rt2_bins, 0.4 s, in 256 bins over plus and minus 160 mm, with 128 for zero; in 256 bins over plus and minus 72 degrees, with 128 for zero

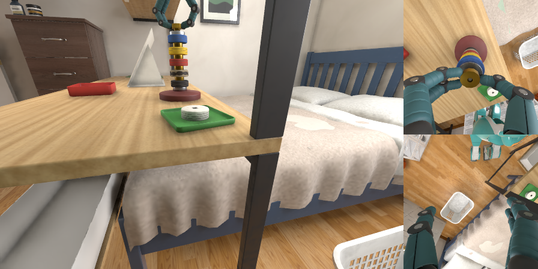R 335 -161 363, 0 0 -100, 0 100 0, 126, tips 0 -75 146, 12 74 147, -12 74 147. L 602 433 202, -1 1 -100, 27 -96 -1, 27, tips 0 22 130, 12 -21 131, -12 -22 131. Base. Head 34 23. Camera 167 52 107, 76 52 -39, 56 -83 0

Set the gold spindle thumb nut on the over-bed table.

0 128 128 128 128 128 128 0 128 128 128 128 128 128 128 128 128 129 129 128 128 127 195 236 128 122 127 128 133 126 128 133 127 128 128 128 128 128
